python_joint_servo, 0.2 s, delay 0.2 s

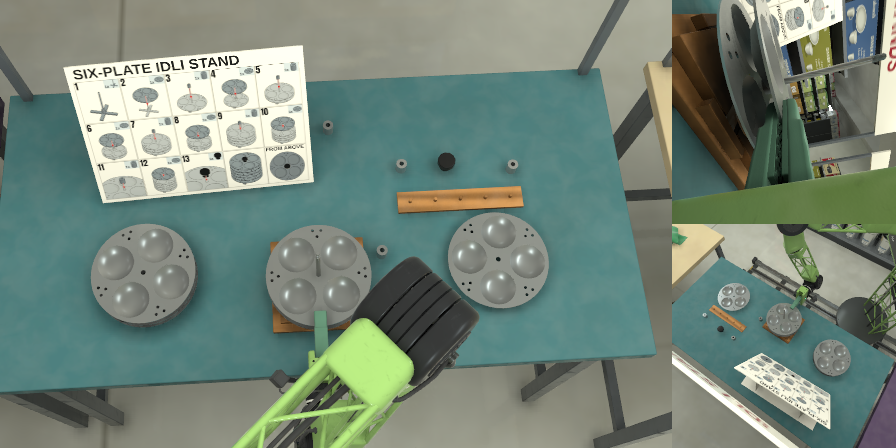R joints -7 78 128 129 107 -110, 723 259 72, 58 82 0, 0 0 100, 2. Torso joints 873. Base. Camera 502 -48 1497, 23 27 -93, 79 -62 1
arm.servo_j([-0.118, 1.355, 2.233, 2.251, 1.868, -1.912])
arm.gripper.move(0.002)
torso.move(0.873)
base.move(0.000, 0.000, 0.000)

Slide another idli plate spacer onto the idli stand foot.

arm.servo_j([-0.114, 1.352, 2.239, 2.247, 1.869, -1.915])
arm.gripper.move(0.016)
